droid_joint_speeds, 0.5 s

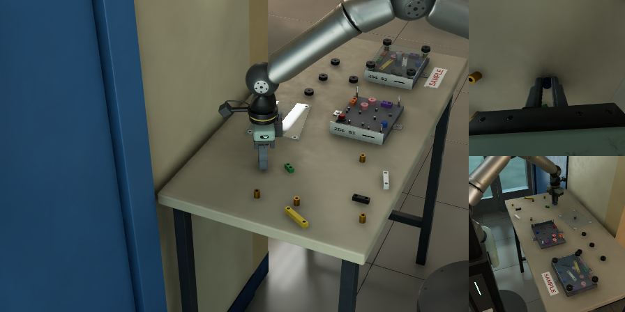R joints 54 58 -13 73 15 51 -9, 345 -564 816, 0 0 -100, -88 -47 0, 15. Torso joints 520. Camera 1689 48 1849, -73 -38 -57, -44 90 -3

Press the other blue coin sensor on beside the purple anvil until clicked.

[0.02, -0.45, -0.07, 0.62, 0.01, -0.16, -0.19, 1.00, 0.001]
